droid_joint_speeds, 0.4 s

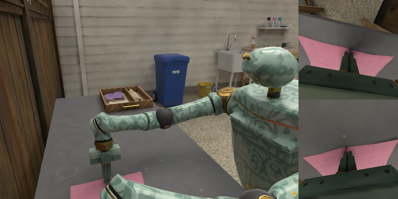R joints 91 12 -46 44 104 -121 -25, 705 -158 16, 1 25 -97, -100 1 0, 2. L joints 97 9 -66 41 113 -109 -26, 705 103 15, 1 -24 -97, 100 0 1, 2. Torso joints 163. Base. Camera 756 511 563, -29 -90 -33, -95 31 0

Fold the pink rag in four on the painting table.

[0.00, 0.02, -0.01, 0.08, 0.03, -0.05, 0.08, 0.97, -0.01, 0.06, 0.00, 0.13, 0.01, -0.01, 0.05, 0.97, 0.000, 0.000, 0.000, 0.000]
